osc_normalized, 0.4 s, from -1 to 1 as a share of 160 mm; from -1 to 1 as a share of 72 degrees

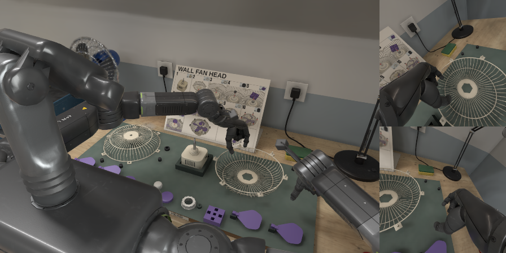R 456 -372 114, 12 21 -97, 87 -50 0, 32, tips 15 14 125, 15 79 125, 6 44 74, -10 40 66, -21 39 60. L 586 -149 115, -12 -21 -97, -87 50 0, 31, tips 15 -15 124, 15 -79 126, 6 -43 74, -10 -40 66, -21 -39 59. Base. Camera -187 -304 714, 76 34 -55, 40 -92 -1

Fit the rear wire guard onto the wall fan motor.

[0.094, 0.174, -0.029, 0.000, 0.000, 0.000, 0.34, 0.000, 0.000, 0.000, 0.000, 0.000, 0.000, 0.000, 0.000, 0.000, 0.000, 0.000, 0.000, 0.000, 0.000, 0.000, 0.081, 0.174, -0.031, 0.000, 0.000, 0.000, 0.34, 0.000, 0.000, 0.000, 0.000, 0.000, 0.000, 0.000, 0.000, 0.000, 0.000, 0.000, 0.000, 0.000, 0.000, 0.000, 0.000, 0.000, 0.000]
